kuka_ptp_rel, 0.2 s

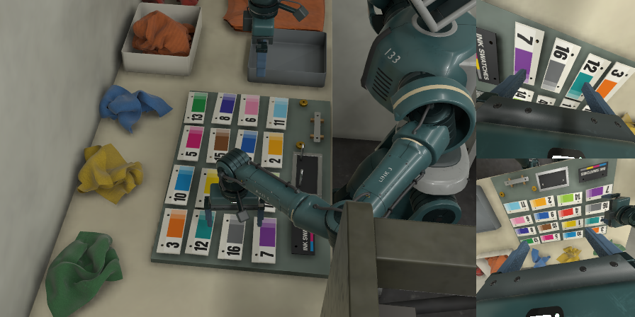R joints 122 9 -92 80 -59 98 -107, 416 22 409, 0 0 -100, 0 100 0, 110. L joints 72 54 -84 97 81 -82 -45, 464 270 96, -2 -5 -100, 100 4 -2, 110. Torso joints 429. Base. Camera 439 1241 1334, 1 -69 -72, -100 -4 2

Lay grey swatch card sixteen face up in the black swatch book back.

R: PTP_REL {A1 0.05, A2 -0.04, A3 0.03, A4 -0.12, A5 0.04, A6 0.09, A7 -0.05}
L: PTP_REL {A1 2.74, A2 -1.78, A3 -3.49, A4 -0.80, A5 -0.72, A6 0.34, A7 -2.40}
